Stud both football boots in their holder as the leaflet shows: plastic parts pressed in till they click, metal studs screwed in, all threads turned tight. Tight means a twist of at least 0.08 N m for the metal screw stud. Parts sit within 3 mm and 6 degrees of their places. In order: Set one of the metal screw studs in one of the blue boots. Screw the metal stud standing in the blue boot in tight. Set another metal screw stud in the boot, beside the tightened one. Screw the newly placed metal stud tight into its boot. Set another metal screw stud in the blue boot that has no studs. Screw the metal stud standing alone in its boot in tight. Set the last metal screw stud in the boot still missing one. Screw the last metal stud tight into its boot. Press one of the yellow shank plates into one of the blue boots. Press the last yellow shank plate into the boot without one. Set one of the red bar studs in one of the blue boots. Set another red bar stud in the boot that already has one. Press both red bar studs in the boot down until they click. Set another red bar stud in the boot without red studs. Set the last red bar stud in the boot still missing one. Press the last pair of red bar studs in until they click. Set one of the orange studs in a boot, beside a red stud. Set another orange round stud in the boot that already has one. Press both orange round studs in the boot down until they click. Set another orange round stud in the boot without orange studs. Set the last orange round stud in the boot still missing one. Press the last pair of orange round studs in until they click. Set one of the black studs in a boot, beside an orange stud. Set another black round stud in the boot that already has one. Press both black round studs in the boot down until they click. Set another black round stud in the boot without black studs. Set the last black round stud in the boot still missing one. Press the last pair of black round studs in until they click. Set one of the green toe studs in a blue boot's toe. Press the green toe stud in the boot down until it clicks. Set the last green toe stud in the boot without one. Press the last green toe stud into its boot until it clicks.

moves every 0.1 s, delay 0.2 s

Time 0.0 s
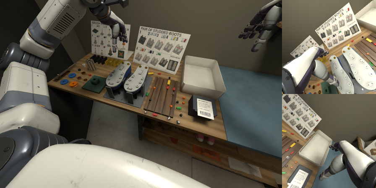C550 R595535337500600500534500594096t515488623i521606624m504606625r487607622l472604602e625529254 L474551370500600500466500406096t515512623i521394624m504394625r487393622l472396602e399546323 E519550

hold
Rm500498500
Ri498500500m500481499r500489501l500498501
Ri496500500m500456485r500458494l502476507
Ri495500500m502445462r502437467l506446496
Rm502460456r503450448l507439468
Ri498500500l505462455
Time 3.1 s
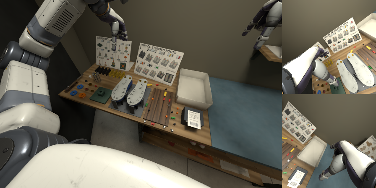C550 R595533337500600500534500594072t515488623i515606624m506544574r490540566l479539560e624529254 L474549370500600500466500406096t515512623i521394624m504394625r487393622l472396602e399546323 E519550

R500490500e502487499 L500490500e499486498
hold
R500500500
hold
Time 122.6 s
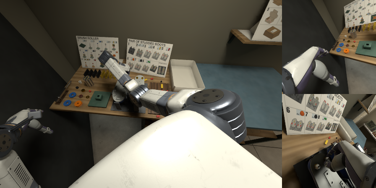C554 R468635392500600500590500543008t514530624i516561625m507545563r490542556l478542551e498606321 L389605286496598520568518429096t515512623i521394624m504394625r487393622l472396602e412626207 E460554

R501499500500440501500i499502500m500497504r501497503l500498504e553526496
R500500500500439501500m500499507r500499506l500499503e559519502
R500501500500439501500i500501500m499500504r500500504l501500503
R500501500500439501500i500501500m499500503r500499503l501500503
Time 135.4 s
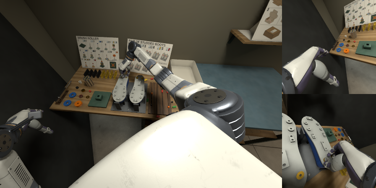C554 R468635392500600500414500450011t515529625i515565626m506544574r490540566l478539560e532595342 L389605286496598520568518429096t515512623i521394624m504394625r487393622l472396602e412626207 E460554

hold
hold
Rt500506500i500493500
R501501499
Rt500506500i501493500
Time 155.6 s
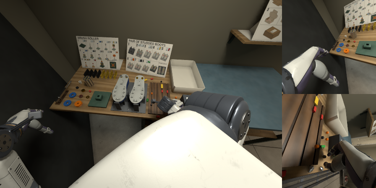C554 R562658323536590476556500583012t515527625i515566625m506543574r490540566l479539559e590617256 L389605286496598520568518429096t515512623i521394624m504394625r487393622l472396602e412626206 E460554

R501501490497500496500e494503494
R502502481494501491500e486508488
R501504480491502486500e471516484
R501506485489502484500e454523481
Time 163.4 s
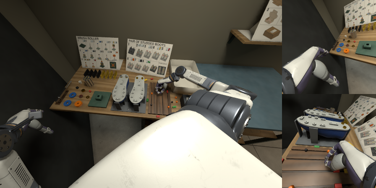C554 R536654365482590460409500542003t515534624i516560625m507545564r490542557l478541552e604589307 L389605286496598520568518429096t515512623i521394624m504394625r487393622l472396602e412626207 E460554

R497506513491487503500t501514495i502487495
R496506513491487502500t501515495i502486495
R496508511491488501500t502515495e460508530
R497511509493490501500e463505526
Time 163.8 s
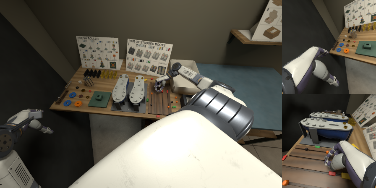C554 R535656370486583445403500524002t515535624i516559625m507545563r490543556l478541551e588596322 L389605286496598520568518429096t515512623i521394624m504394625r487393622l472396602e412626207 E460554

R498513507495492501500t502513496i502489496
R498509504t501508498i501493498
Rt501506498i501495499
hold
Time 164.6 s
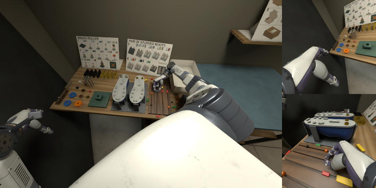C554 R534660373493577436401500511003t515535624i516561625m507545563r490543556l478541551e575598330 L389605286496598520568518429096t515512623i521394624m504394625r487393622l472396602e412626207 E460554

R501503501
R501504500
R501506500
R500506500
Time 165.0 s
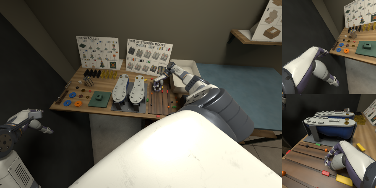C554 R534661373493577436401500511003t515535624i516560625m507545564r490542557l478541552e575598330 L389605286496598520568518429096t515512623i521394624m504394625r487393622l472396602e412626207 E460554

R500505500
hold
R500500500i501492498
Rt500507498r500501499l500500499
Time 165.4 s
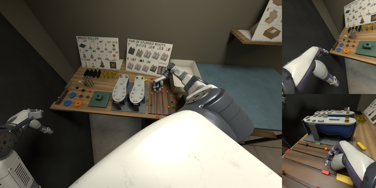C554 R535663373493577436401500511002t516535624i516560625m507545564r490542557l478541552e574599331 L389605286496598520568518429096t515512623i521394624m504394625r487393622l472396602e412626207 E460554

Rm500500499
R500500500i501492497
hold
hold
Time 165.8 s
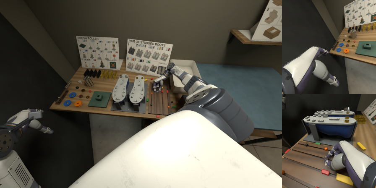C554 R535663373493577436401500511002t516535624i516560625m507545563r490543557l478541551e574598330 L389605286496598520568518429096t515512623i521394624m504394625r487393622l472396602e412626206 E460554

Rt500506499i501495499
Rt500502500i500499500
Rt500499500i500501500
Rt500496500i500503500
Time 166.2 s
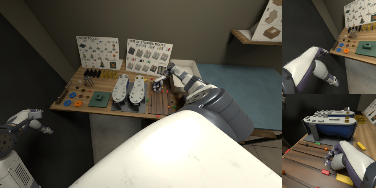C554 R535663373493577436401500511002t516535624i516560625m507545563r490543556l478541551e574598330 L389605286496598520568518429096t515512623i521394624m504394625r487393622l472396602e412626207 E460554

Rt500494500i500505500m500500501
Rt500493500i500506500m500498504r500500503l501499504
Rm499499507r500498506l500499503
Rr500499504l501498506
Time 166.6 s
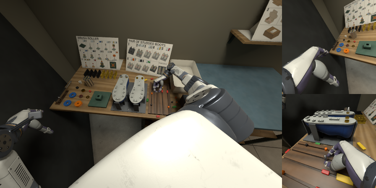C554 R535663373493577436401500511009t515530624i516564625m507545564r490543557l478541551e574598330 L389605286496598520568518429096t515512623i521394624m504394625r487393622l472396602e412626206 E460554

Ri499500500m500500506r500497504
Ri499500500m500500505r500498504l501499504
R500499500m500500502
R500494500m500501502
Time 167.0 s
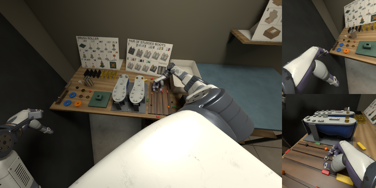C554 R535663373493577436401500511014t515526624i515567625m506543572r490540563l479539557e574598330 L389605286496598520568518429096t515512623i521394624m504394625r487393622l472396602e412626207 E460554

R500490500502500500500r500501501l500500501
R501489499506500500500
R501491498510500499500
R502492498512500499500
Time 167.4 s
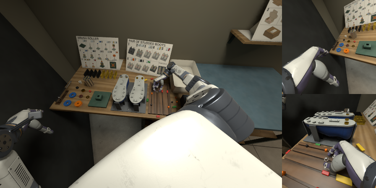C554 R535660373493578438401500511014t515526624i515568625m507544574r490540565l479539559e576598330 L389605286496598520568518429096t515512623i521394624m504394625r487393622l472396602e412626206 E460554

R501492498514500499500
R501492497515500499500
R501492496517500499500
R502492496518500498500
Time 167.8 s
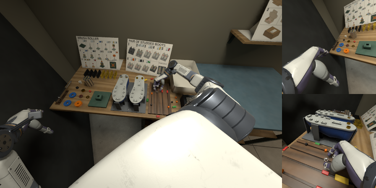C554 R535658373495587452401500510014t515526624i515568625m507544574r490540566l479539560e586595325 L389605286496598520568518429096t515512623i521394624m504394625r487393622l472396602e412626207 E460554

R502493496519500498500
R501493496520500499500
R501495496521500499500
R501497496520500499500
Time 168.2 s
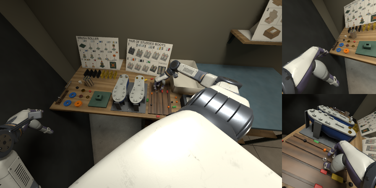C554 R536655373498597475401501510014t515526624i515568625m507544574r490540566l479539560e597588318 L389605286496598520568518429096t515512623i521394624m504394625r487393622l472396602e412626207 E460554

R500499497516500499500
R500500498509500499500e508493492
hold
hold
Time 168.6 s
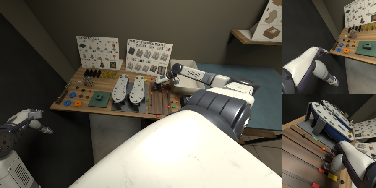C554 R536654372500600499401500510014t515526624i515568625m507544574r490540566l479539560e606582312 L389605286496598520568518429096t515512623i521394624m504394625r487393622l472396602e412626207 E460554

hold
R500500500500501500500
R498501499500506501500
R495502498500512501500
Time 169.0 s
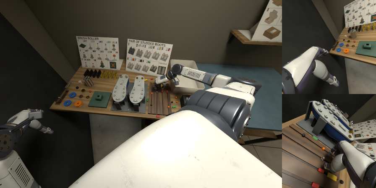C554 R536654372500600500401500511014t515526624i515568625m507544574r490540566l479539560e606581311 L389605286496598520568518429096t515512623i521394624m504394625r487393622l472396602e412626206 E460554

R495504497500517500500
R496504498500518499500
R498506498500518500500
R499508499500517500500e504496497
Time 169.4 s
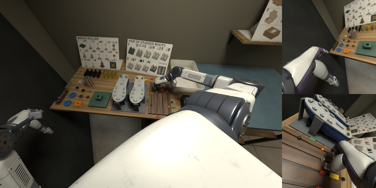C554 R535655372500600500404500527014t515526624i515568625m507544574r490540566l479539560e608580309 L389605286496598520568518429096t515512623i521394624m504394625r487393622l472396602e412626206 E460554

R499512499500512500500e501500499
R499516500500506500500e498504501
R499516500
R499513500
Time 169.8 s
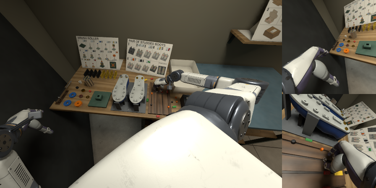C554 R534658371500600500411500545014t515526624i515568625m507544574r490540566l479539560e609579308 L389605286496598520568518429096t515512623i521394624m504394625r487393622l472396602e412626207 E460554

R500507500
hold
hold
hold
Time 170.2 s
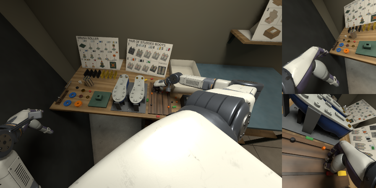C554 R534663371500600500411500546014t515526624i515567625m507544574r490540566l479539560e608581308 L389605286496598520568518429096t515512623i521394624m504394625r487393622l472396602e412626207 E460554

Ri500499500
hold
Rt499505500i500495500
hold
Rt500505500i501494500
Rt500504500i501494500
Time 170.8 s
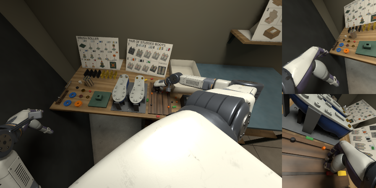C554 R534663371500600500411500546011t515528624i515566626m507544574r490540566l479539560e608581308 L389605286496598520568518429096t515512623i521394624m504394625r487393622l472396602e412626207 E460554

Rt500504500i501494500
Rt500499500i500494500
Rt500499500i500493500
Rt501505499i501494498
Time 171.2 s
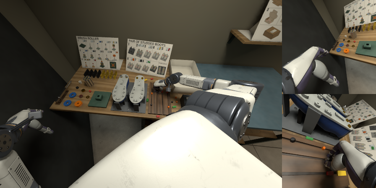C554 R534663371499600500411500546005t515532625i515561626m507544574r490540566l479539560e608581308 L389605286496598520568518429096t515512623i521394624m504394625r487393622l472396602e412626207 E460554

Rt501512497i501491496m500500497r500500498l500501498
Rt502516495i502489495r500500497l501500497
Rm500500497l501500497
Rt501513496i502487496m500500497r500500497l501501497
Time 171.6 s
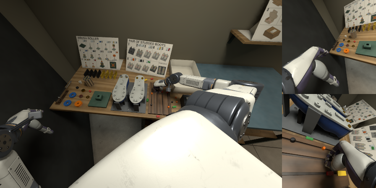C554 R534663371500600500411500546004t515533624i516559626m507544573r490540565l479539559e608581308 L389605286496598520568518429096t515512623i521394624m504394625r487393622l472396602e412626207 E460554

Rm500500497r500500497l501500498
Rm500500497l500500498
Rm500500497r500500497l500500498
R500500500
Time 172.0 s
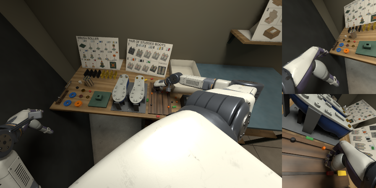C554 R534663371500600500411500546003t515534624i516559626m507544569r490540561l479540555e608581308 L389605286496598520568518429096t515512623i521394624m504394625r487393622l472396602e412626207 E460554

R500495500m500500497r500501497l500501498
R500488500
R497479502m500500497l500501498
R493472503r499501499
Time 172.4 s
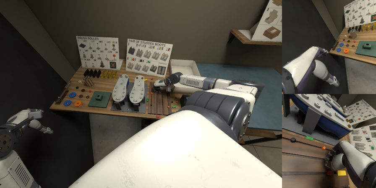C554 R534662371500600500411500546003t515534624i516559626m507544566r491541558l479540553e608581308 L389605286496598520568518429096t515512623i521394624m504394625r487393622l472396602e412626206 E460554

R483463507
R474458511e495477521
R468460515m500501499r500502499l500501499
R468468514
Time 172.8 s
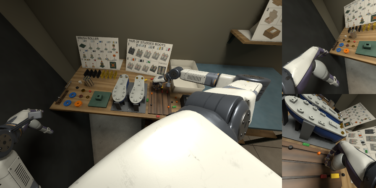C554 R530650373500600500411500546003t515534624i516559626m507544564r490542557l478541551e609576310 L389605286496598520568518429096t515512623i521394624m504394625r487393622l472396602e412626207 E460554

R470472514e485489524
R471475513e484516514
R469478513e479541508
R468481513500499501500e472551507
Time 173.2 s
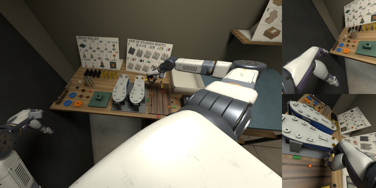C554 R518637378500600500411500546003t515534624i516559626m507545563r490543556l478542550e604567321 L389605286496598520568518429096t515512623i521394624m504394625r487393622l472396602e412626206 E460554

R462482517e463548512
R453485521e451541521
R451492521e448532523
R462504516
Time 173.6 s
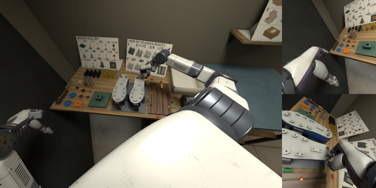C554 R504630384499600499411500545003t515534624i516559626m507545563r490543556l478542550e594584325 L389605286496598520568518429096t515512623i521394624m504394625r487393622l472396602e412626207 E460554

R479512508501499500500
R493509503
R499503501501500500500
R500500500
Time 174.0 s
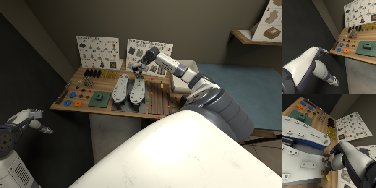C554 R492631390500600500410500544003t515534624i516559626m507545563r490543556l478542550e579594331 L389605286496598520568517429096t515512623i521394624m504394625r487393622l472396602e412626206 E461554

hold
hold
R500501500500500501500
R500503499501500503500
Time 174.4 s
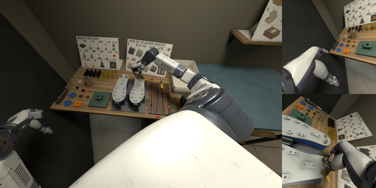C554 R491632390500600500410500544003t515534624i516559626m507545563r490543556l478542550e578595331 L389605286496598520568518429096t515512623i521394624m504394625r487393622l472396602e412626206 E460554

R501505499
R500505499
R499503500
R499502499
